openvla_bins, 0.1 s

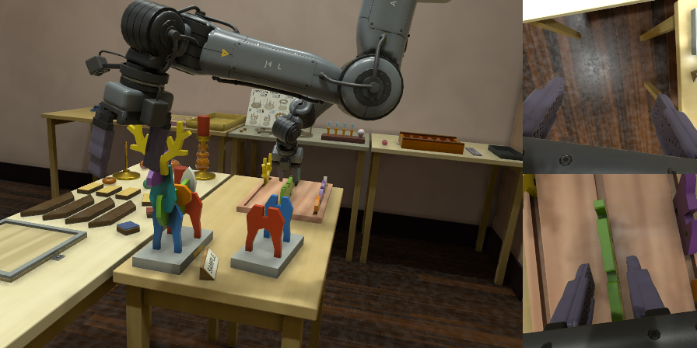R 91 11 1454, 8 70 71, 97 11 -21, 36. L -210 -15 669, -28 92 29, 53 -10 84, 94. Base. Camera 452, 6 -97 -25

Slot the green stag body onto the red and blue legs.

127 133 129 128 128 128 98 128 128 128 128 128 128 255 128 128 128
